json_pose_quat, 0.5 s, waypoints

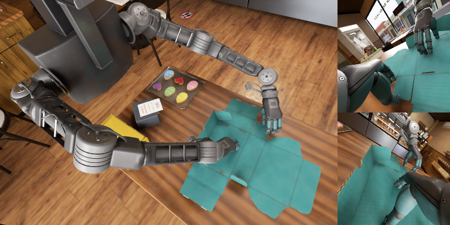R 578 94 16, 1 1 -100, 26 96 2, 96, tips 15 -12 123, 21 106 124, 4 106 125, -13 107 122. L 672 307 23, 17 -22 -96, -65 71 -28, 40, tips 12 -19 124, 21 -74 125, 4 -74 125, -12 -75 122. Base. Camera 698 -239 839, -45 36 -82, 77 63 -14
{"right": {"position": [0.578, 0.094, 0.016], "rotation": [0.005, 0.133, 0.991, 0.008], "gripper": 0.096, "thumb": [0.015, -0.012, 0.123], "index": [0.021, 0.106, 0.124], "middle": [0.004, 0.106, 0.125], "ring": [-0.013, 0.107, 0.122]}, "left": {"position": [0.672, 0.307, 0.023], "rotation": [0.042, -0.357, 0.923, -0.134], "gripper": 0.040, "thumb": [0.012, -0.019, 0.124], "index": [0.021, -0.074, 0.125], "middle": [0.004, -0.074, 0.125], "ring": [-0.012, -0.075, 0.122]}, "base": [0.000, 0.000, 0.000]}

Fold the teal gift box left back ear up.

{"right": {"position": [0.574, 0.088, 0.001], "rotation": [-0.004, 0.136, 0.991, -0.021], "thumb": [0.015, -0.013, 0.123], "middle": [0.000, 0.108, 0.128], "ring": [-0.013, 0.106, 0.121]}, "left": {"position": [0.669, 0.307, 0.029], "rotation": [0.011, -0.359, 0.899, -0.250], "gripper": 0.037, "thumb": [0.018, -0.022, 0.124], "ring": [-0.012, -0.074, 0.122]}}
